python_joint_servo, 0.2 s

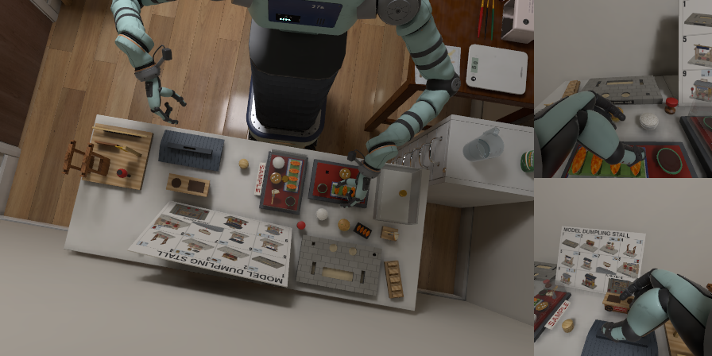R joints -5 62 31 136 100 -80 83, 390 -312 246, 17 64 -75, 97 -26 0, 26, tips 13 12 104, 12 66 105, 5 36 62. L joints 30 50 -30 109 48 -61 100, 550 188 76, 22 -59 -78, -94 -35 0, 31, tips 13 -9 104, 12 -69 105, 6 -37 62. Torso joints 242. Base. Camera 675 -34 1184, -14 -1 -99, -11 99 0
right.servo_j([-0.096, 1.083, 0.545, 2.376, 1.744, -1.389, 1.455])
right.gripper.move(0.026)
right.move_thumb(0.013, 0.012, 0.104)
right.move_index(0.012, 0.066, 0.105)
right.move_middle(0.005, 0.036, 0.062)
left.servo_j([0.531, 0.864, -0.524, 1.897, 0.836, -1.059, 1.743])
left.gripper.move(0.031)
left.move_thumb(0.013, -0.009, 0.104)
left.move_index(0.012, -0.069, 0.105)
left.move_middle(0.006, -0.037, 0.062)
torso.move(0.242)
base.move(0.000, 0.000, 0.000)

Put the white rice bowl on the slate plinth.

right.servo_j([-0.099, 1.082, 0.550, 2.378, 1.746, -1.389, 1.454])
left.servo_j([0.643, 0.781, -0.566, 1.746, 0.835, -1.058, 1.698])
left.gripper.move(0.032)
left.move_index(0.013, -0.069, 0.105)
